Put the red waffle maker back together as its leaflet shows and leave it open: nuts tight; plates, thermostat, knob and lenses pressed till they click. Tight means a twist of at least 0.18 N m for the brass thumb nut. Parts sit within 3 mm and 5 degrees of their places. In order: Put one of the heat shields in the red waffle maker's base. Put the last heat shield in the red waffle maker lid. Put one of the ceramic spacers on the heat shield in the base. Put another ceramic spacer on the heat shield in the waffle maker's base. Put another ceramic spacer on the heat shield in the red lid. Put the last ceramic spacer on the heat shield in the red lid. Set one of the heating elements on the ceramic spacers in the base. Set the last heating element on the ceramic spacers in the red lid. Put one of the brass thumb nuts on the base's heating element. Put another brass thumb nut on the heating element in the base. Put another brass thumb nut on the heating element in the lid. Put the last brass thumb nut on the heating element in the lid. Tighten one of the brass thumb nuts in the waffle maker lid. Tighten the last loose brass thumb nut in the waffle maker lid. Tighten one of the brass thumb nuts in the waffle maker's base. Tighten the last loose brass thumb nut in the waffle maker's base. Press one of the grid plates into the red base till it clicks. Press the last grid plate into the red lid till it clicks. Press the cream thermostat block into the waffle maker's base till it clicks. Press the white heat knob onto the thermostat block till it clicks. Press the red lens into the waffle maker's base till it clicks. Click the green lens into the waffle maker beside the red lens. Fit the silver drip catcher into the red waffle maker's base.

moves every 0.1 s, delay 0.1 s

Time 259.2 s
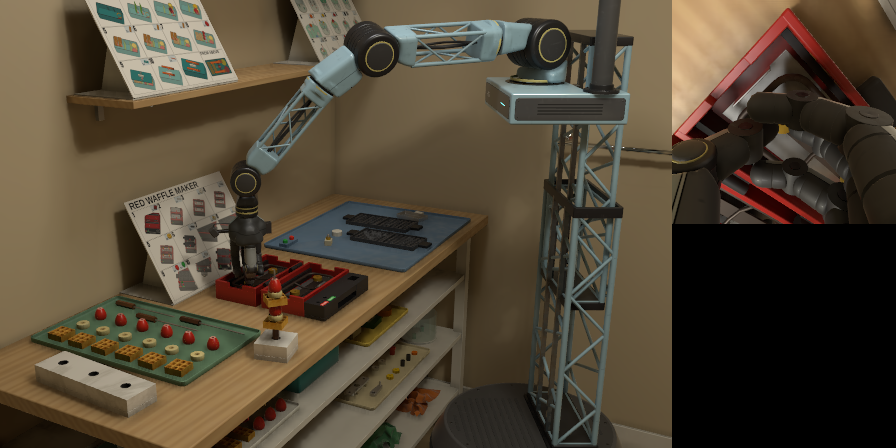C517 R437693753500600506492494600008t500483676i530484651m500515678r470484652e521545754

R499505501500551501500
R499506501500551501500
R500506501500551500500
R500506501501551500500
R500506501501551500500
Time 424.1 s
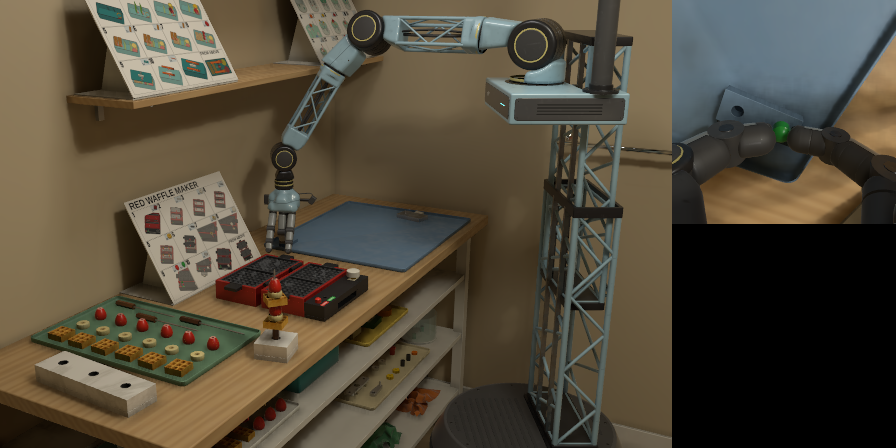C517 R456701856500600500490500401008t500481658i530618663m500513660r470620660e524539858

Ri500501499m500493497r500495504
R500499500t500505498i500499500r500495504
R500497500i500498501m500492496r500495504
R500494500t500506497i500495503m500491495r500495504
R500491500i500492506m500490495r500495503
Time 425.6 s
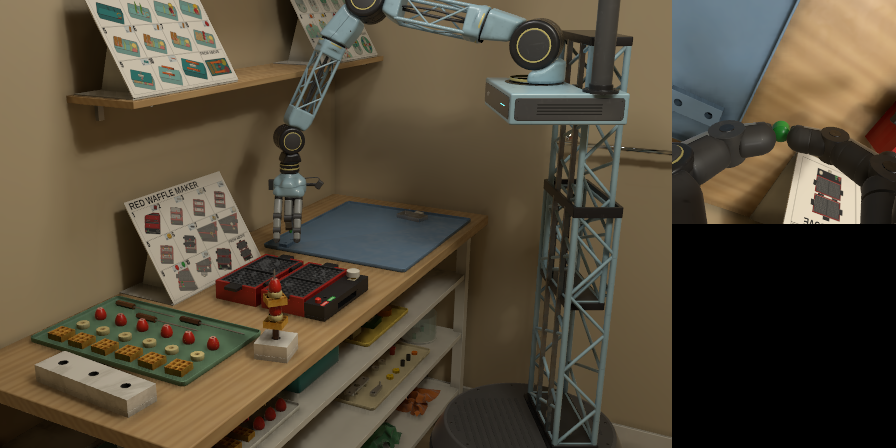C517 R464682825499600500495500400008t500481658i530602673m500512660r470601673e519513837

R516498437500496499500
R516498437500496499500t500512493i500496502m500482489r500497502
R516498437500497499500e495492454
R516498437500497500500i500496501r500497501e497493454
R517498437500496500500
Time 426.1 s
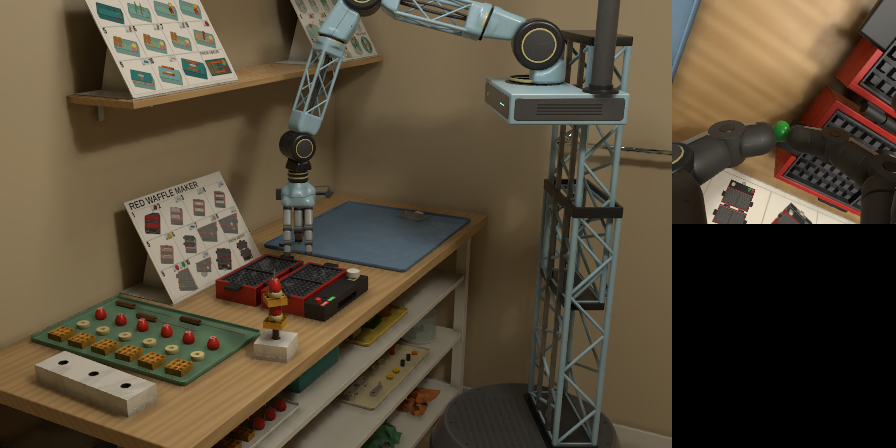C517 R472681793500600500502500400008t500481658i530597676m500512661r470596676e516508812

R516498437500496500500
R516498437499496500500
R516498437499496500500
R516498438500496500500
R516498437500497500500
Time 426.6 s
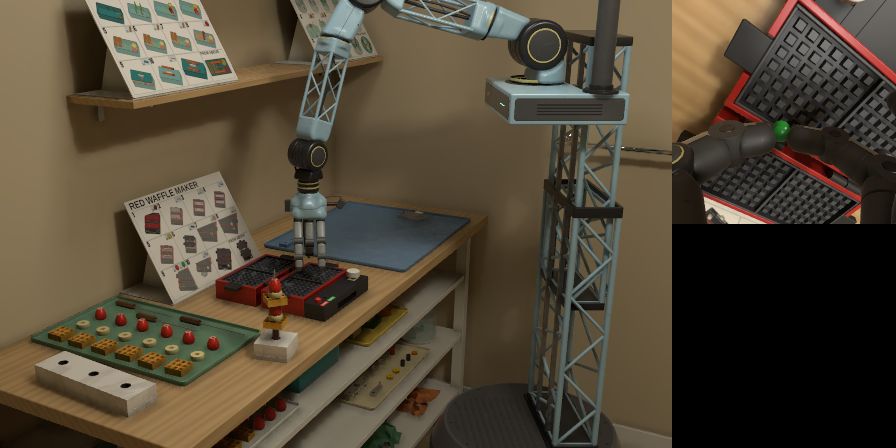C517 R480681760500600500509500400008t500481658i530594676m500512661r470594676e517506787

R516498436500497500500
R516499437500496500500
R515504441500496500500
R514511447500497500500
R510517461499498500500
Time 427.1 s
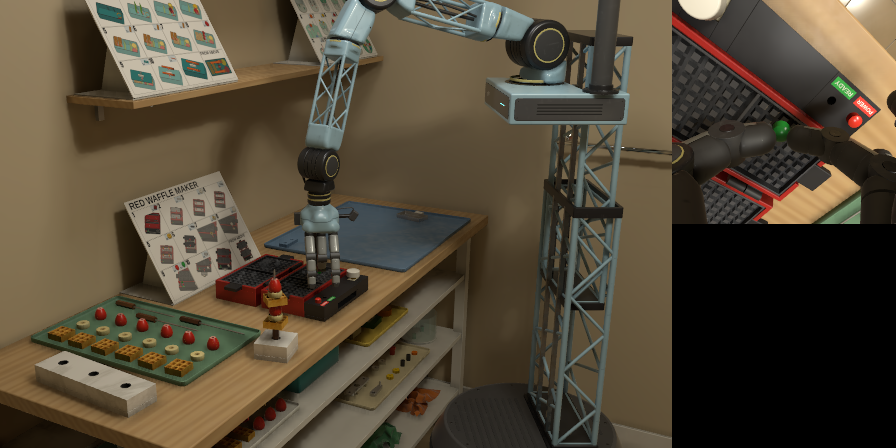C517 R488681729500600500515500401008t500481658i530594676m500512661r470594676e522510764

R506520479
R502516494
hold
R500501500
hold
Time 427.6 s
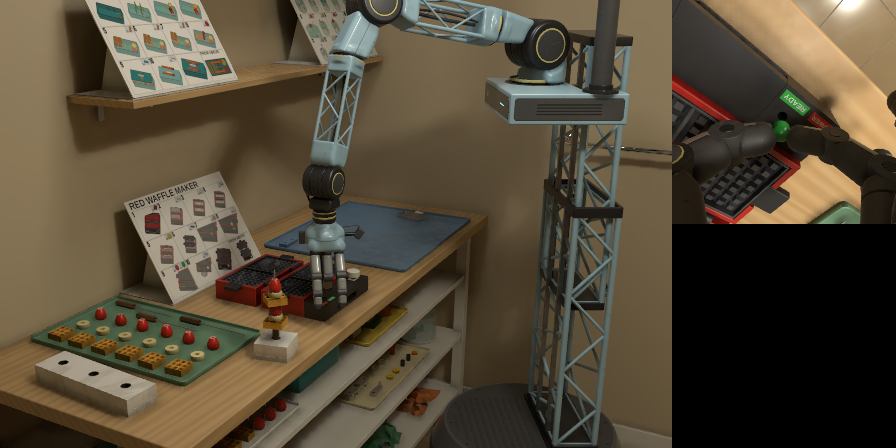C517 R490688721500600500516500401008t500481658i530594676m500512661r470594676e522515760

hold
R500502501
R500504500501500500500
R500505500
R500506499
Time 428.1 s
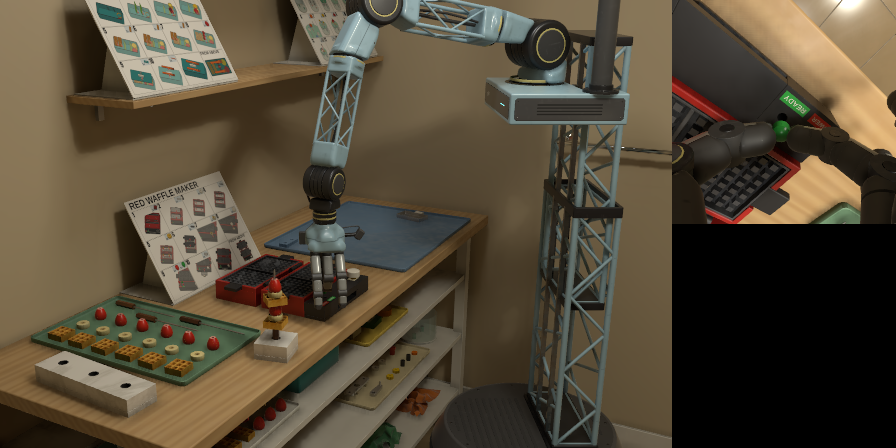C517 R490689721500600500516500401008t500481658i530594676m500512661r470594676e522517759

R500506500500500499500
R500506500
R499505500
R500506499
R500506500
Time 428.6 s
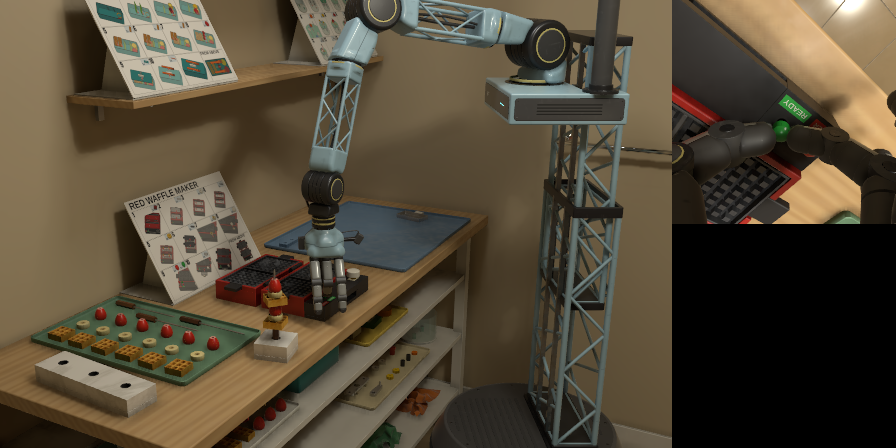C517 R490692720501600500516500401008t500481658i530594676m500512661r470594676e521520759

R500506500
R500506500
R500507500
R500509500
R500510500
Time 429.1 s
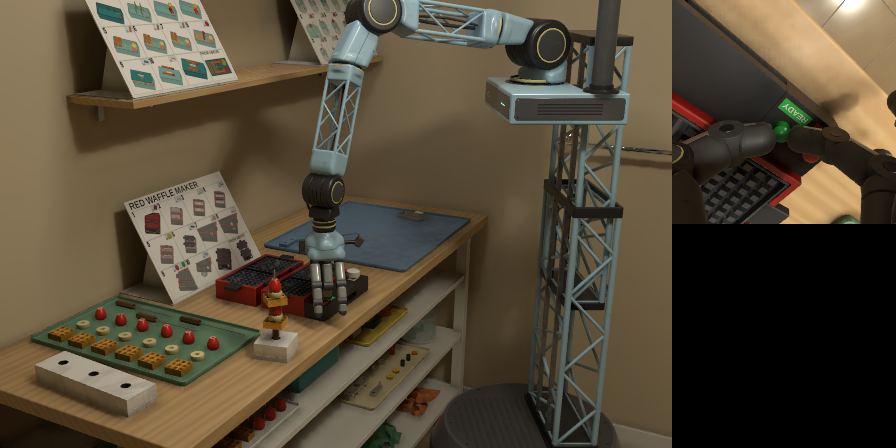C517 R490694720501600500516500401008t500481658i530594676m500513660r470594676e521521759

R499500500
hold
hold
hold
hold
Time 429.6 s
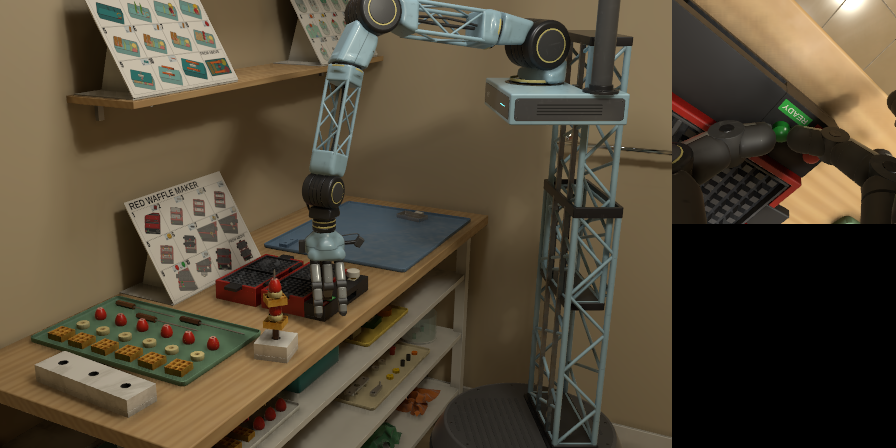C517 R490694720501600500516500401008t500481658i530594676m500513660r470594676e521521759

hold
Rt500509495m500485492
R500500500t500504498m500494497
Rt500499500m500500501
R500499500m500501500
R499497500t500499500
R500494500t500498500m500502500
R501487502t500496500i500511495m500506500r500511494
R503479507500499500500t500494500i500520489m500509500r500517491
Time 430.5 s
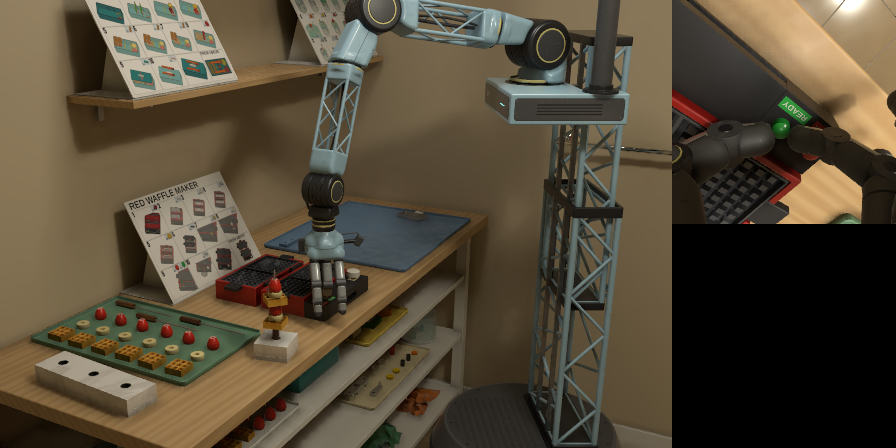C517 R490692720501600500516500401011t500480658i530595676m500514660r470595676e521518759

R509477523500498500500i500517490r500522487
R517480540500496500500t500498500i500515490r500517489
R522488554499495500500i500511492r500512491
R524494560499495499500i500509493r500507494
R525499561499494499500i500506495r500505496
